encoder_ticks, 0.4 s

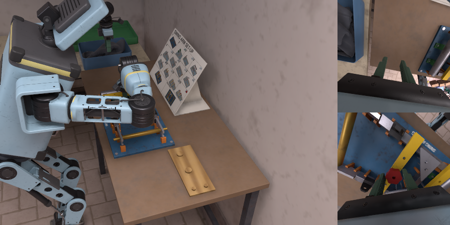R joints 114 24 -85 114 -92 94 -136, 411 -53 102, 0 0 -100, -72 69 0, 46. L joints 113 78 -69 122 98 -105 45, 395 385 181, 0 0 -100, 1 -100 0, 36. Torso joints 396. Base. Camera 133 -1350 1036, 27 76 -60, 95 -32 2
3340,2320,1078,3349,998,3120,499,46,3331,2933,1261,3432,3161,858,2560,36,396,0,0,2048

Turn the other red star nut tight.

3340,2320,1078,3349,998,3120,372,46,3331,2933,1261,3432,3161,858,2560,36,396,0,0,2048
